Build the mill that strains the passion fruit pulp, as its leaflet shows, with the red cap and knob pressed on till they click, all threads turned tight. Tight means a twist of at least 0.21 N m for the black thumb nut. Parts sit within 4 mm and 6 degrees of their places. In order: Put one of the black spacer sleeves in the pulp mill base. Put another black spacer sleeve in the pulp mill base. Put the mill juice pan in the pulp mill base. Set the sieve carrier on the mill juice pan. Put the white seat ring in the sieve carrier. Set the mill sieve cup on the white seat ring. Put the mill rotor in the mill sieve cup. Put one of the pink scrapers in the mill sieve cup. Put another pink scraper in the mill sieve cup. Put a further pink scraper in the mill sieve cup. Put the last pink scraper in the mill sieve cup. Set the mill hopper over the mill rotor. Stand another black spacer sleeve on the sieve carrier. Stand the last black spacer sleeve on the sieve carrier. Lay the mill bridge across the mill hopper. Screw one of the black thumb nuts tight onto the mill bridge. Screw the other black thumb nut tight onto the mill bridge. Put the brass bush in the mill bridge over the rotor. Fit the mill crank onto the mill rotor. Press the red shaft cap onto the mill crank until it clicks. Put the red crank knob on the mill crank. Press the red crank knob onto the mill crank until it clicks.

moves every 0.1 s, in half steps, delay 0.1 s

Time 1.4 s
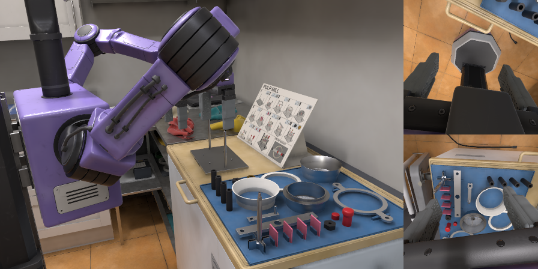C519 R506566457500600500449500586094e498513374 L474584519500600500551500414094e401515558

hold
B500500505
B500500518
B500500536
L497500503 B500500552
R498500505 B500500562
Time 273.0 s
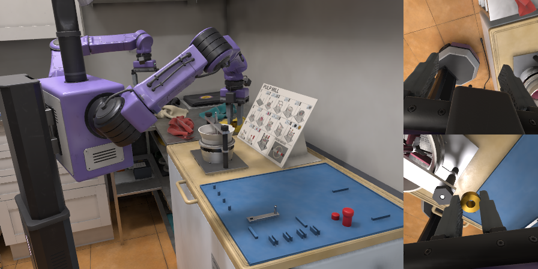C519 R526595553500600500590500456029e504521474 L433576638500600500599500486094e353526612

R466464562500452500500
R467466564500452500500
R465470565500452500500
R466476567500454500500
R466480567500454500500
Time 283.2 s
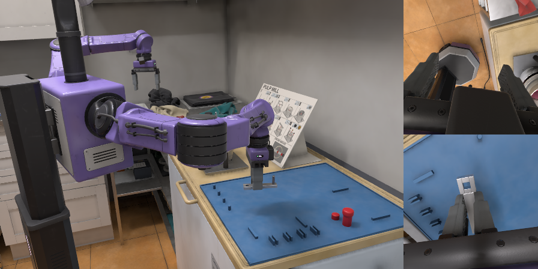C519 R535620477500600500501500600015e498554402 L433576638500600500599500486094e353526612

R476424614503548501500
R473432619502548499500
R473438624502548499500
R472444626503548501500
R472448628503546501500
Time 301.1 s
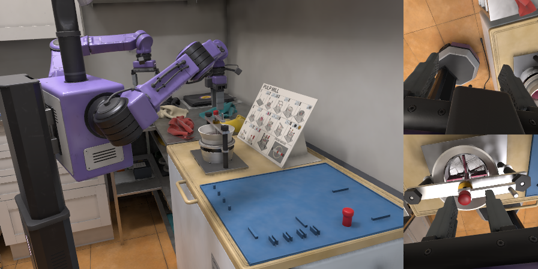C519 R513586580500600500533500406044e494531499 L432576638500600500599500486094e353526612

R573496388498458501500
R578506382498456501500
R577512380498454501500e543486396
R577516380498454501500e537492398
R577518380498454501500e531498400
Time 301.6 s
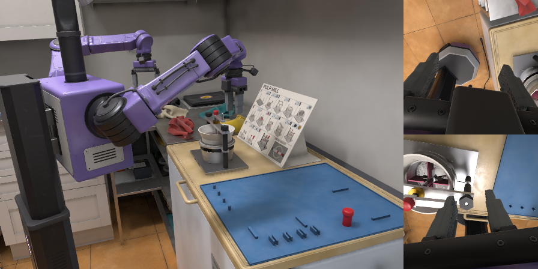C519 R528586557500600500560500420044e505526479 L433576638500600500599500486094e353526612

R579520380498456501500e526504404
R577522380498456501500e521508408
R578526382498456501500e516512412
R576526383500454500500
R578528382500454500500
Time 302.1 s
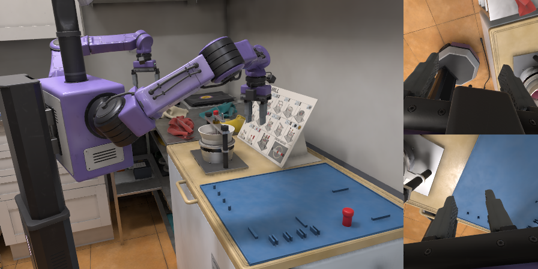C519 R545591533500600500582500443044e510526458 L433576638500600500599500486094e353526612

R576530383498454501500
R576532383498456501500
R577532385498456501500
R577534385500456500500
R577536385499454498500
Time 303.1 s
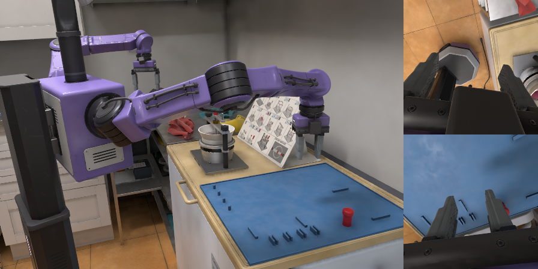C519 R577606485500600500600500506044e513537433 L433576638500600500599500486094e353526612

R571556393499454498500
R569564394499454498500
R562572404499456498500
R556576417499460498500
R539570442499466498500
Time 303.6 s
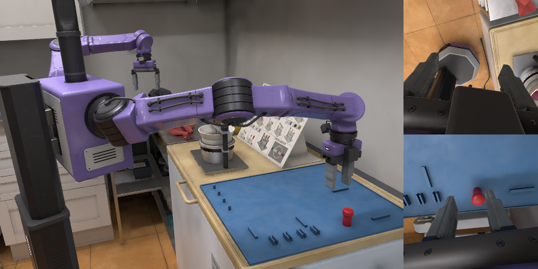C519 R592619463500600500593500538044e515546433 L433576638500600500599500486094e353526612

R526558464499476498500
R511538483499486498500
hold
R500506500500498500500
hold
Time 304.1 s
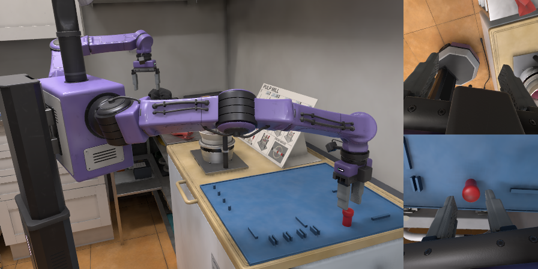C519 R596628457500600500587500550044e517553436 L433576638500600500599500486094e353526612

hold
hold
R501516502
R501532502
R501544502
R501544502
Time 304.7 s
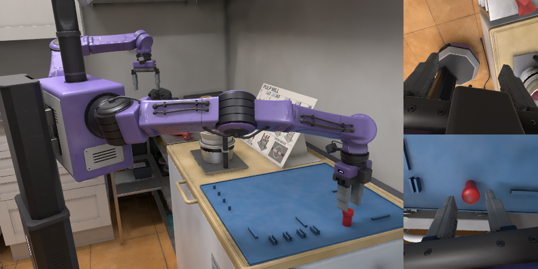C519 R596630457500600500587500550044e517555437 L433576638500600500599500486094e353526612

R500530500
hold
hold
R498500501
hold
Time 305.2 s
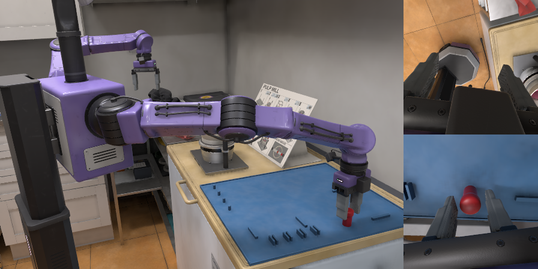C519 R596636457500600500587500550044e518558438 L433576638500600500599500486094e353526612

hold
R500500500500500500460
R500500500500500500460
R500500500500500500468
hold
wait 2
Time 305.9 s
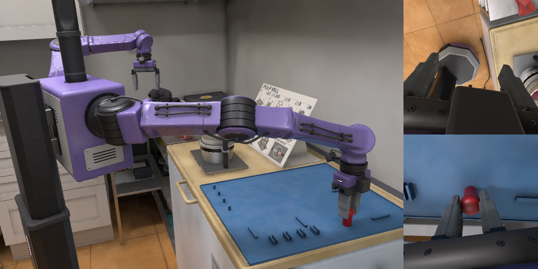C519 R596636457500600500587500550029e518558438 L433576638500600500599500486094e353526612

hold
hold
R498500501
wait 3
R498476501
R497450503
R490414514
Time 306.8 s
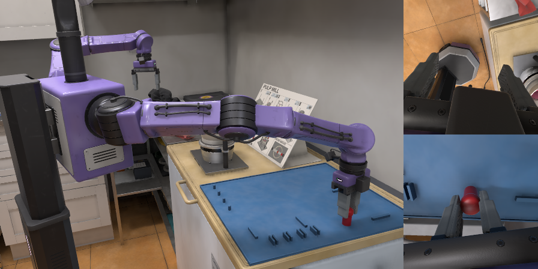C519 R596635457500600500587500550028e518557438 L433576638500600500599500486094e353526612

R478392529
R464382548501498502500
R451386566
R439396580
R431406589
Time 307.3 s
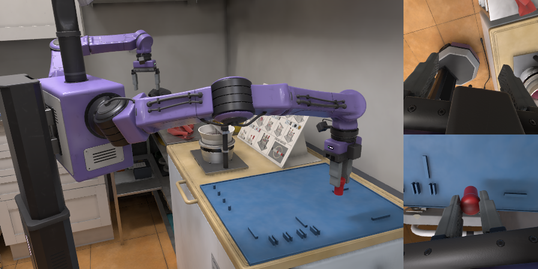C519 R590613466500600500586499551029e514545432 L433576638500600500599500486094e353526612

R428416597
R424424600
R422432605
R419438608501498502500
R418444611
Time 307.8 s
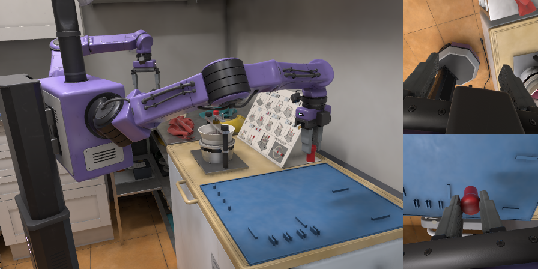C519 R573595488500600500586500551029e511534432 L433576638500600500599500486094e353526612

R418446611
R418452611
R416454613
R415460614
R415462614502498499500
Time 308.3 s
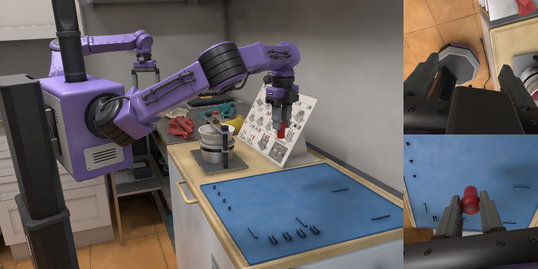C519 R557586509500600500586500551029e510528439 L433576638500600500599500486094e353526612

R415466614
R415468614
R415470616
R415474616
R415478616
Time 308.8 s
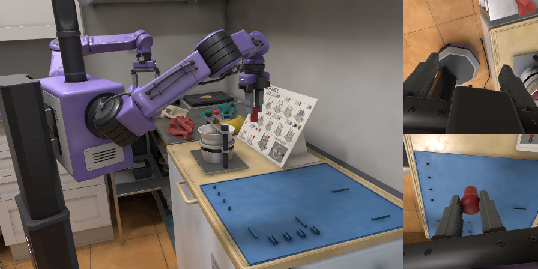C519 R539579533500600501585500552029e508522453 L433576638500600500599500486094e353526612

R413482617e474484591
R416486613503498501500
R420492606
R436502585
R454508562
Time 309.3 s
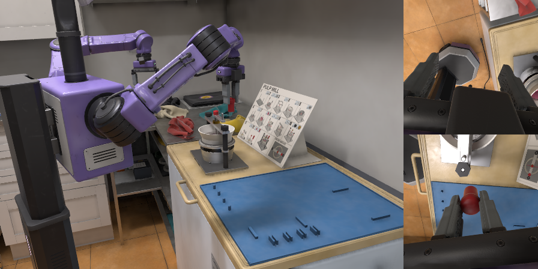C519 R522576556500600501585500553029e503520472 L433576638500600500599500486094e353526612

R476510536
R489506517
hold
hold
hold
hold
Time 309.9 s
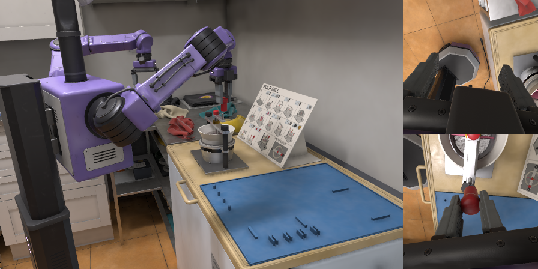C519 R517577563500600502585500553029e501521479 L433576638500600500599500486094e353526612

R494504508
R491510516
R489516518
R494520513
R498526505
R500534500
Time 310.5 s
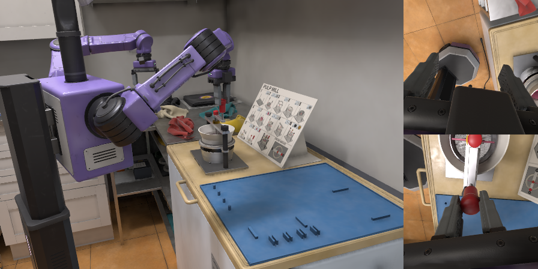C519 R516579565499600501585500553029e501522482 L433576638500600500599500486094e353526612

R499536498
R500534500
R500522500
hold
hold
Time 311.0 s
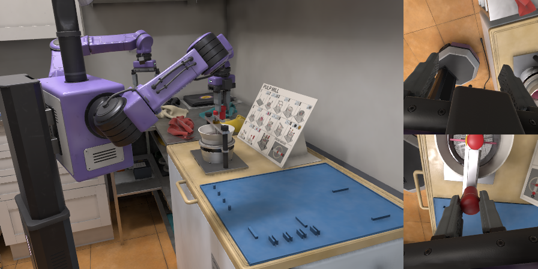C519 R516586565499600502585500553029e503525482 L433576638500600500599500486094e353526612

hold
R500500500500498500514
hold
hold
hold
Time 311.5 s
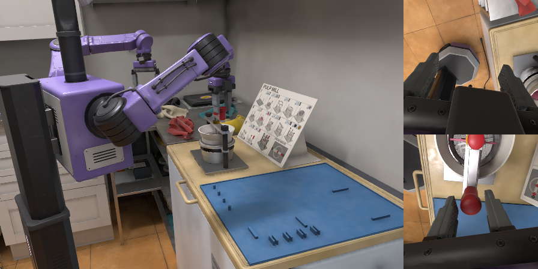C519 R516586565500600502584500554043e503525482 L433576638500600500599500486094e353526612

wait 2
Re504506499
Re516522497
Re525538493
Re528548497
R500500500500500500530e527552497
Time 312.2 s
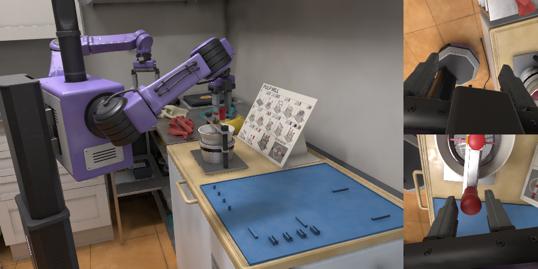C519 R515586565500600502584500554043e505528481 L433576638500600500599500486094e353526612

R500486500e516536499
R497468499
R497462499504502492500
R497468499509502482500
R496480499515502469500
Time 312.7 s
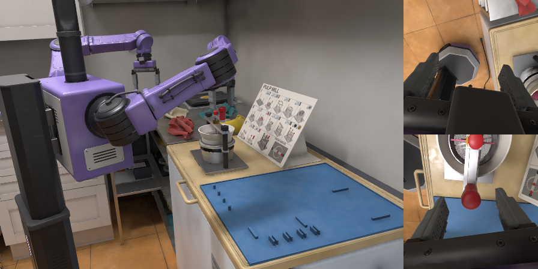C519 R515582565501600503585497553073e508533481 L433576638500600500599500486094e353526612

R495486498520504461500
R493488498524504458500
R492488496524504458500
R493486498523502456500
R493488498523502456500
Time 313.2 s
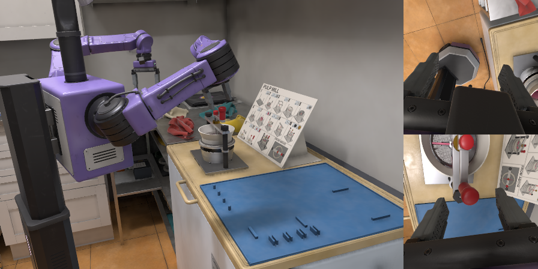C519 R514579565529594517581467548073e509529473 L433576638500600500599500486094e353526612

R493490498523502456500
R493494498523504456500
R493498498523504456500
R490504497525504455500
R489512498525502455500e492488507
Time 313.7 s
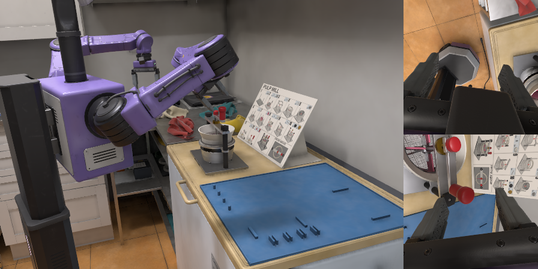C519 R513578565557576530566435538073e508525469 L433576638500600500599500486094e353526612

R488520496523502456500e489490518
R490524495523504456500
R490526497523504456500
R490526497523504456500
R488526496523502456500
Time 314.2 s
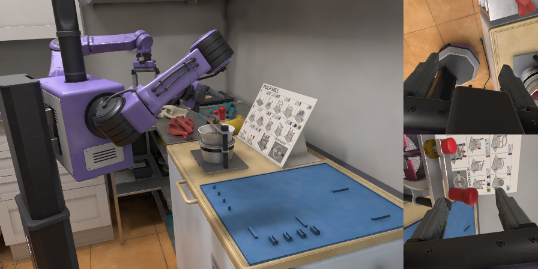C519 R511582564578548540542412523073e505523473 L433576638500600500599500486094e353526612

R487526494524502454500
R487526494525502455500
R487524494524504458500
R488522496520504461500
R490516495515504469500
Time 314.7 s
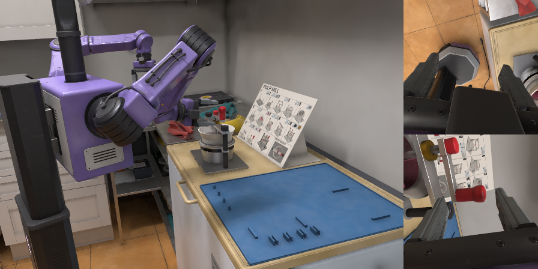C519 R508587563589514543513401506073e495520489 L433576638500600500599500486094e353526612

R492512496510502480500
R497506497506502487500
R499504498502500495500
hold
R500500500
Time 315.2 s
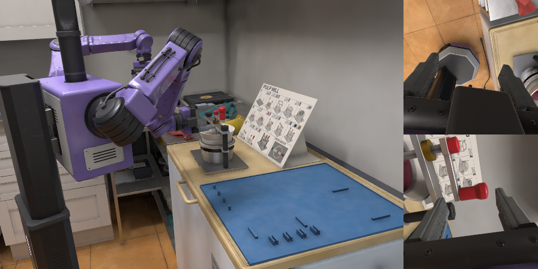C519 R507589562590500543500400500073e486521499 L433576638500600500599500486094e353526612

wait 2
R515500506
R528500514
R541500520
R543500521
R543500519
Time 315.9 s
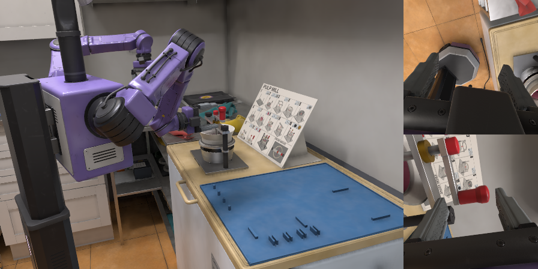C519 R511589564590500543500400500073e488522498 L433576638500600500599500486094e353526613

R537500515
R525500511
hold
hold
hold
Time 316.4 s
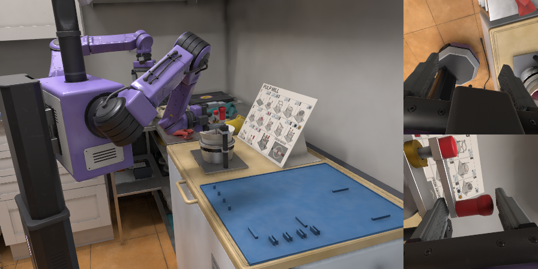C519 R518589567590500543500400500073e491524497 L433576638500600500599500486094e353526613

hold
R500500500500500500460
R500500500500500500460
R500500500500500500460
R500498500500500500460
R499498498500500500460
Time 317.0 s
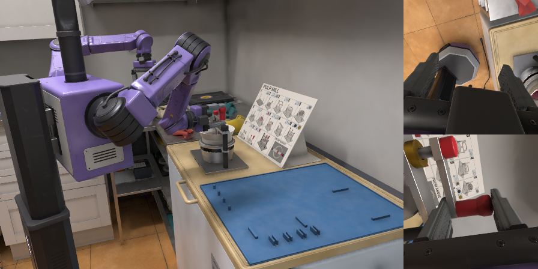C519 R518590567590500543500400500059e492524497 L433576638500600500599500486094e353526612

R499498498500500500460
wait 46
R497500499502504499500
R495500498502508499500
hold
R497498499500504500500
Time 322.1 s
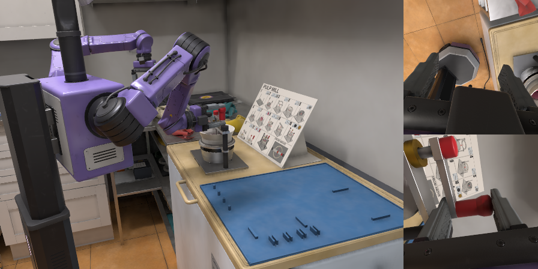C519 R517590567591500541500400500059e491524497 L433576638500600500599500486094e353526612

hold
hold
hold
R500500500500500500513
hold
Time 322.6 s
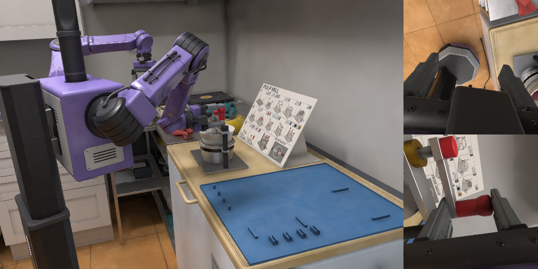C519 R517590567592500540500400501059e490524498 L433576638500600500599500486094e353526612

hold
hold
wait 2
R480500492
R460500482
R438498473
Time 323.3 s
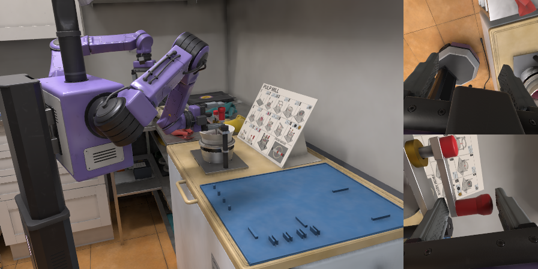C519 R516590567592500540500400501072e490524498 L433576638500600500599500486094e353526612

R422498465
R409498462
R403500457
R415500462
R435500470
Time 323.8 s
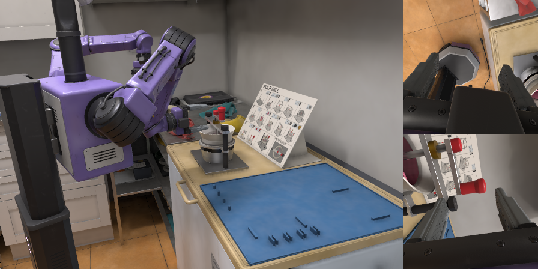C519 R499589559592500540500400501072e481520502 L433576638500600500599500486094e353526613

R462500481
hold
R495500498
hold
hold
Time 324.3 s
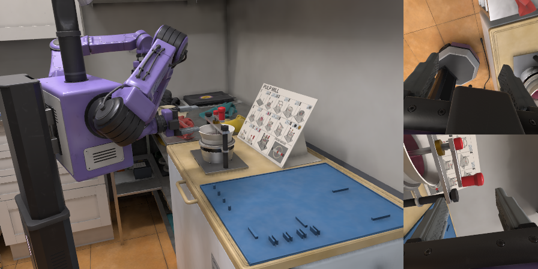C519 R492589556592500540500400501072e476518504 L433576638500600500599500486094e353526612

hold
hold
hold
hold
hold
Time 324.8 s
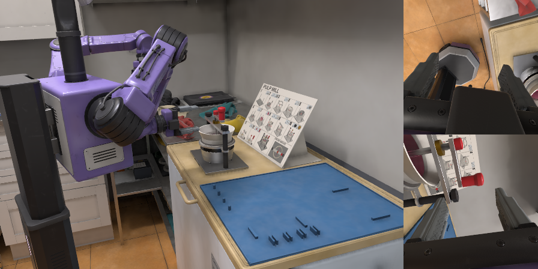C519 R492589556592500540500400501072e476518504 L433576638500600500599500486094e353526612

hold
hold
hold
hold
hold
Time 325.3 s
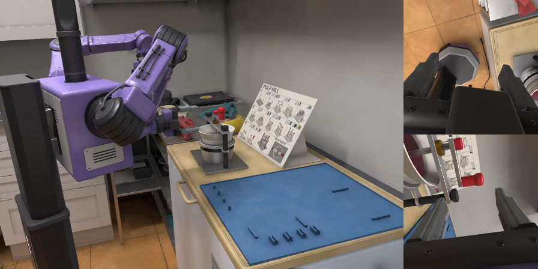C519 R492589556592500540500400501072e476518504 L433576638500600500599500486094e353526612

done
